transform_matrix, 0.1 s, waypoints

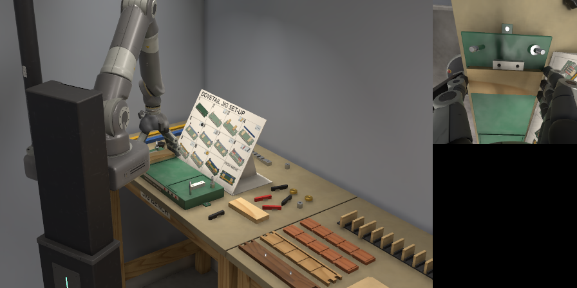R 509 169 64, 0 0 -100, 92 -39 0, 152, tips 0 -90 176, 30 86 179, 0 86 178, -30 86 179. Base. Camera -1190 -1150 1053, 78 48 -40, 52 -85 0
matrix: 0.388 0.922 -0.002 0.509 0.922 -0.388 -0.005 0.169 -0.005 0.000 -1.000 0.064; gripper: 0.152; thumb: 0.000 -0.090 0.176; index: 0.030 0.086 0.179; middle: 0.000 0.086 0.178; ring: -0.030 0.086 0.179
base: 0.000 0.000 0.000

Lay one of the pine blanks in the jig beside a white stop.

matrix: 0.387 0.922 0.001 0.509 0.922 -0.387 -0.005 0.168 -0.004 0.003 -1.000 0.065; thumb: 0.000 -0.092 0.176; index: 0.030 0.090 0.179; middle: 0.000 0.089 0.178; ring: -0.030 0.090 0.179
